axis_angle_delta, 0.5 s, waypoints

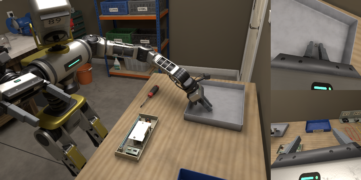R 342 -359 345, 91 2 -42, 9 -99 14, 110. L 680 199 21, 64 8 -77, 13 -99 0, 20. Base. Camera 719 -639 622, -38 77 -51, 91 39 -10

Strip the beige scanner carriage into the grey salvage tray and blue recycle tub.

right position: 0.0 0.0 0.0
left position: -0.2 -0.2 3.9; rotation: 0.80 0.55 -0.22 0.4
base: 0.0 0.0 0.0
